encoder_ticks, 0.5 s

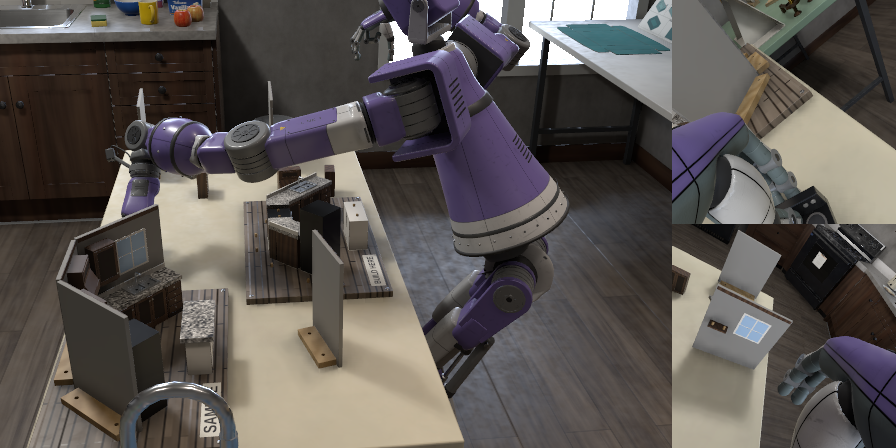R joints 147 108 -89 121 95 -85 5, 346 -428 288, 0 0 -100, 98 17 0, 73, tips 15 3 124, 24 91 126, 7 91 125, -10 40 66. L joints 96 25 -69 45 39 -108 124, 600 349 46, 0 0 -100, 36 -93 0, 3, tips 15 -36 124, 24 -52 125, 7 -54 125, -10 -41 57. Torso joints 438. Base. Camera -326 1585 831, 32 -84 -44, -93 -36 1
3723,3275,1035,3425,3132,1080,2102,73,15,3,124,24,91,126,7,91,125,-10,40,66,3135,2337,1260,2554,2495,819,3462,3,15,-36,124,24,-52,125,7,-54,125,-10,-41,57,438,0,0,2048

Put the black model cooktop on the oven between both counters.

3723,3275,1035,3425,3132,1080,2102,73,15,3,124,24,90,126,7,91,125,-10,40,66,3142,2345,1265,2570,2496,805,3459,0,19,-57,116,21,-40,120,6,-46,121,-10,-43,56,438,0,0,2048
